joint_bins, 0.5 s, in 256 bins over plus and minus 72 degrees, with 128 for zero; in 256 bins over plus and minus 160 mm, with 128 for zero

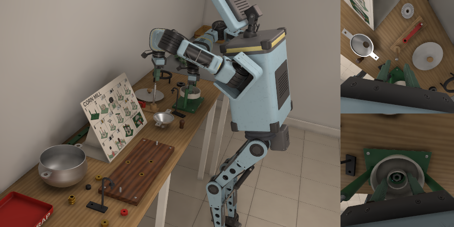R joints 114 21 -113 113 87 -69 67, 383 -62 83, -1 0 -100, 42 -91 0, 52. L joints 135 29 -121 96 -67 71 -81, 503 157 212, 0 0 -100, 67 -74 0, 36. Torso joints 467. Base. Camera -421 1863 1020, 38 -80 -47, -87 -48 10

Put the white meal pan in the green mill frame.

128 127 126 127 127 130 129 98 128 128 128 128 128 128 128 84 128 128 128 128
